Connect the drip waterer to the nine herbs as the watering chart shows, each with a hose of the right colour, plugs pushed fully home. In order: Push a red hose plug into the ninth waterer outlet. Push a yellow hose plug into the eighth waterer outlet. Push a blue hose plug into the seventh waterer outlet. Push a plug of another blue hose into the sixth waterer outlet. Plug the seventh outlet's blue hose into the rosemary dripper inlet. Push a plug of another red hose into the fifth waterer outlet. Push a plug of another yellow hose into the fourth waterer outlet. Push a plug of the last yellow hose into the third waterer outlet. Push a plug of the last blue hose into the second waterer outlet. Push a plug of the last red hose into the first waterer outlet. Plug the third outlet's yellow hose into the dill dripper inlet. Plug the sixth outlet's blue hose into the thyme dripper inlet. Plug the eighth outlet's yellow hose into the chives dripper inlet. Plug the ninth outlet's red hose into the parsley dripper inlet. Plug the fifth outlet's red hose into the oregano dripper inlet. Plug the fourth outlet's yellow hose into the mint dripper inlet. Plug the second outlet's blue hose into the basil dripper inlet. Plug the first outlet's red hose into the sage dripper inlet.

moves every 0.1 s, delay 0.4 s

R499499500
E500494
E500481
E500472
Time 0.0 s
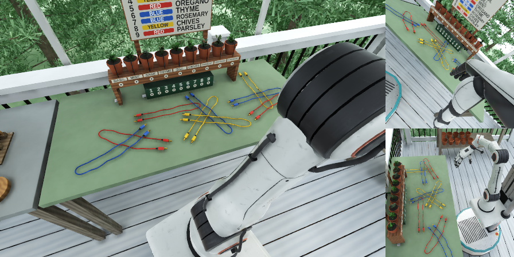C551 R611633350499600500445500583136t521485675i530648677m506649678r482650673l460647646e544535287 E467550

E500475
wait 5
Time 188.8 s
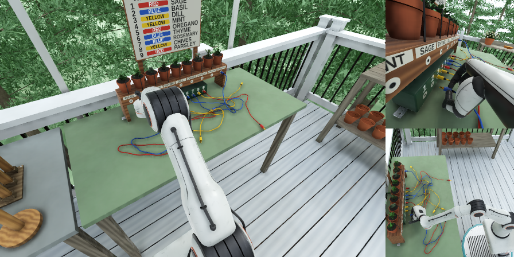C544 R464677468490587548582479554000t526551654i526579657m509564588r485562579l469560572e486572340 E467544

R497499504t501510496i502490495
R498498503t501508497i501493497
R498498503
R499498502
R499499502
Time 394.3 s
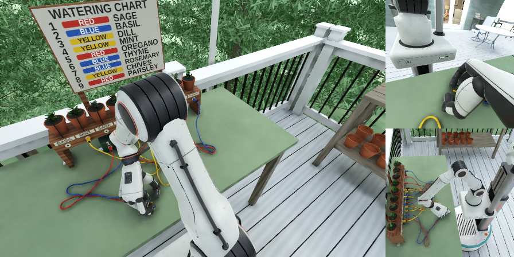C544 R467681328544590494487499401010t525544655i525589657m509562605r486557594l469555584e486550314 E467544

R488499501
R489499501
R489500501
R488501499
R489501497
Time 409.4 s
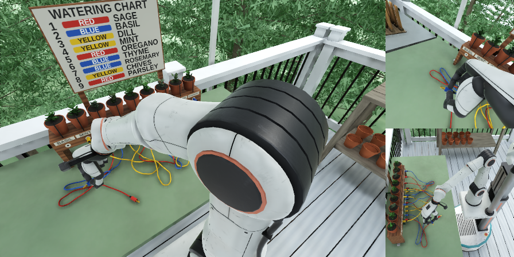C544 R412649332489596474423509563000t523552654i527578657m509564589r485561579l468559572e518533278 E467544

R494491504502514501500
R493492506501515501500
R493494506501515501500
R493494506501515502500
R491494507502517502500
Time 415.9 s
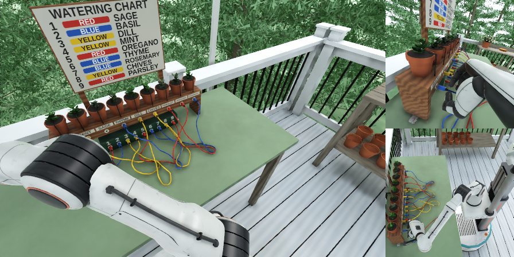C544 R377651365491587548581479554005t524547654i525586657m509562604r486557594l469556582e454566291 E467544

Ri501495500
Rt500503500i500495500
Rt500504500i500496500
Rt500504500i500495499
R500498501t500504500i501494499
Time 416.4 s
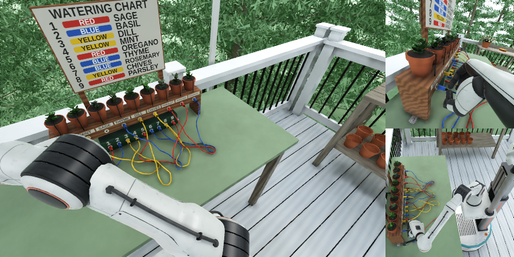C544 R378651365491587548581479554000t524553654i526579657m509562605r486557594l470555585e454566291 E467544

R499499503t500505500i500499499
R498499506t501503498i501496497r500500499
R497498508t501505497i501494496m500500497r500501497l500501498
R496498509t503505497i501493497m500500496r500500496l501501497
R495498510m500500495r500500496l501501496
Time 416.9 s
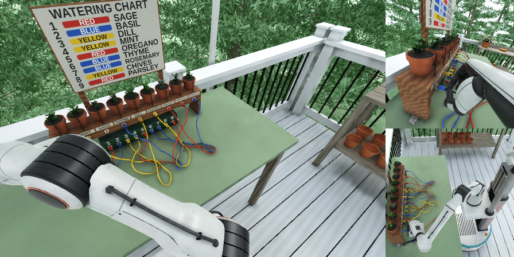C544 R377651365491587548581479554000t524556656i526575658m509562605r486557594l470555585e453566291 E467544

R494498511t503507497i502492497m500500496r500500496l500501496
R494498512i502491496m500500496r500501496
R494498512
Rt502509496i501490495m500500497r499501497l501500498
Ri502490495m500501497l501500497
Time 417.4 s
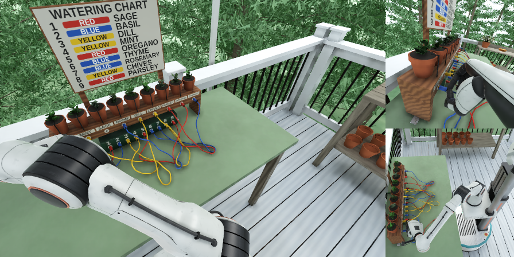C544 R376650367492588547582479554000t522556655i526576658m509562600r486557589l470557581e452568293 E467544

Rt503510496i502489495m500501497r500501497
hold
Rt503511495i502488494m500500498r500502498l500501498
Rm500500498r499501498
R499499505t503508496i502491495m500499500r499500500l500500501
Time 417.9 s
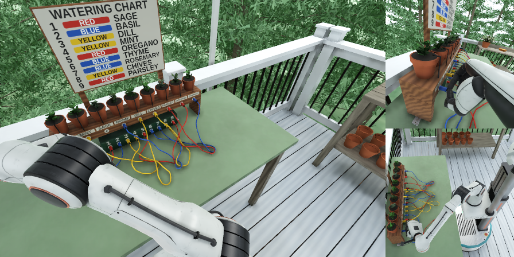C544 R375650368491587548582479553000t522556655i526576658m509563595r486558584l470557576e451569293 E467544

R501499500t502499498i500501497m500498505r500498506l501498505
R502499498t502491499i499511498m500499505l500499504
Rt501489500i498513499m499500511l501497505
R502493501497492500500t500491501r500500503l501498504
R502483504495480501500m500499504r500500503l501499504
R505476501493474502500m500501501r500500503
R509478493492473501500m500501501r500500503l500501502
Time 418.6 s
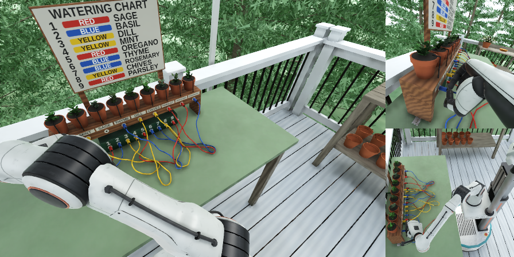C544 R376650367491587548581479554000t524555654i526577656m509561596r486558586l469557578e453568292 E467544

R512480488492473500500
R513482486493473500500i500499500r500499502
R515485487493473499500
R519489487493473498500
R521495488494473498500
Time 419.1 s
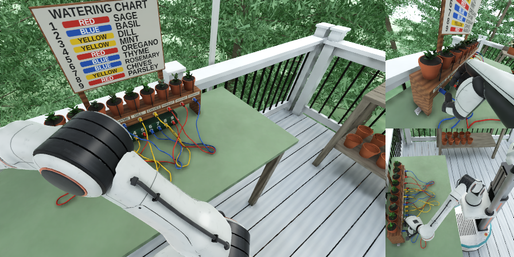C544 R376643367476591533557486581010t524544655i525590656m509562605r486558592l470555584e469551290 E467544

R522500490494472498500
R521502491495474498500
R520502492496476498500
R518502493497478498500
R516501495498480498500
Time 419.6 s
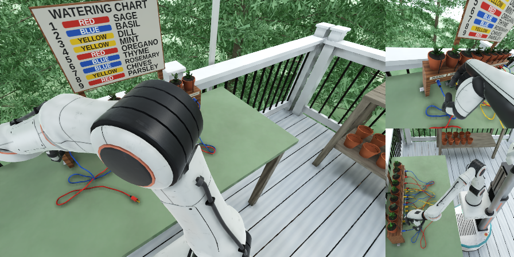C544 R384637358469595507510496599010t524544655i525589656m509562605r486557594l469555585e494538286 E467544

R515500495498482498500
R515500495498483498500
R514500495498483499500
R513500495498484499500
R513500495499484499500
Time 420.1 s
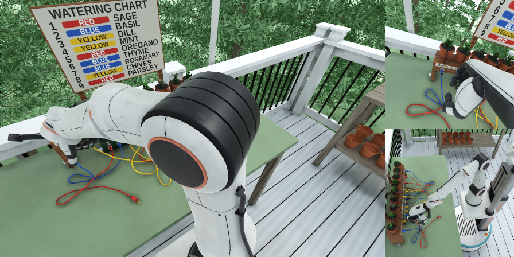C544 R393639353475596487466503594010t524544655i525589656m509562605r486557594l469555585e507535284 E467544

R514499495499483499500
R515499494498482499500
R515499494498481499500
R516499493499479499500
R518500492499476499500
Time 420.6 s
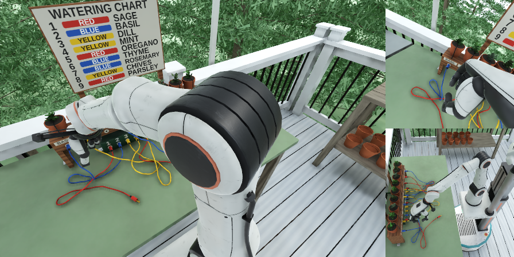C544 R401640350484596479438507578010t524544655i525589656m509562605r486557594l469555585e511534283 E467544

R519501491498474500500
R521502490497472500500
R520504490497472500500
R520508491497472500500
R519512491497472500500
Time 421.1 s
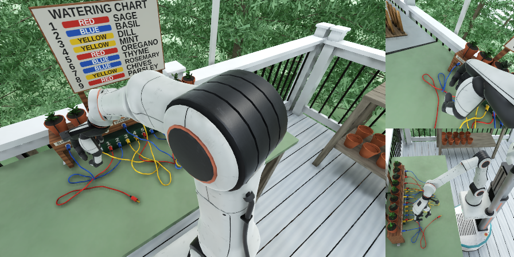C544 R410640346495596473413509549010t524544655i525589656m509562605r486557594l469555585e512534285 E467544

R517515491496472500500
R515517492495473499500
R513519493495472499500
R512520494495472499500
R511520494495472499500
